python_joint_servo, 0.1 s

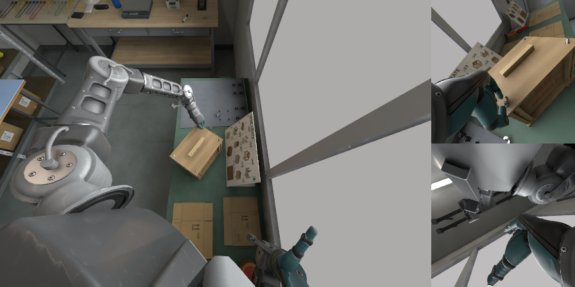R joints -37 16 -17 137 4 75 -5, 255 -162 706, 67 20 72, -68 -23 70, 96, tips 15 -12 123, 21 106 124, 4 106 125, -13 107 122. L joints 70 61 -120 69 -33 51 59, 426 423 216, 1 3 -100, 6 100 3, 8, tips 13 -30 107, 18 -62 108, 6 -43 74, -10 -41 66. Torso joints 674. Base. Head 45 69. Camera 200 39 1013, 26 26 -93, 71 -71 0
right.servo_j([-0.640, 0.273, -0.289, 2.392, 0.066, 1.313, -0.088])
right.gripper.move(0.096)
right.move_thumb(0.015, -0.012, 0.123)
right.move_index(0.021, 0.106, 0.124)
right.move_middle(0.004, 0.106, 0.125)
right.move_ring(-0.013, 0.107, 0.122)
left.servo_j([1.222, 1.064, -2.097, 1.206, -0.577, 0.889, 1.030])
left.gripper.move(0.008)
left.move_thumb(0.013, -0.030, 0.107)
left.move_index(0.018, -0.062, 0.108)
left.move_middle(0.006, -0.043, 0.074)
left.move_ring(-0.010, -0.041, 0.066)
torso.move(0.674)
base.move(0.000, 0.000, 0.000)
head.move(0.784, 1.200)

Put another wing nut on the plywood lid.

right.servo_j([-0.640, 0.273, -0.289, 2.393, 0.066, 1.312, -0.088])
left.servo_j([1.276, 1.148, -2.138, 1.324, -0.531, 0.749, 1.178])
left.gripper.move(0.004)
left.move_thumb(0.017, -0.032, 0.106)
left.move_index(0.018, -0.060, 0.107)
head.move(0.782, 1.200)
